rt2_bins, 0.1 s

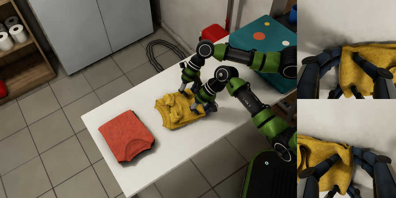R 603 -101 22, 1 10 -100, -58 -81 -8, 26, tips 0 -23 145, 12 19 147, -12 20 147. L 523 -17 22, 10 2 -100, 78 62 9, 24, tips 0 21 145, 12 -19 146, -12 -21 146. Base. Camera 360 689 1136, 30 -50 -81, -92 -37 -12

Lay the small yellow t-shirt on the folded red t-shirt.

0 128 129 128 128 128 128 218 128 129 128 128 127 128 128 127 128 129 129 129 128 128 128 220 128 128 128 128 129 128 128 128 128 128 128 128
